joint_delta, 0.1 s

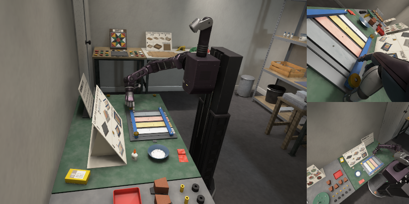R joints 51 54 -70 96 99 -59 -61, 439 -154 48, 0 0 -100, 2 100 0, 55, tips 12 -2 105, 24 94 102, 5 37 62, -8 34 55, -18 33 50. Torso joints 691. Base. Camera 590 1109 765, -21 -86 -46, -98 20 7

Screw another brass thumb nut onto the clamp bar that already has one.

R500496501486508493484491t500504500i490491503m500500500r500500500l499500499 B500500500
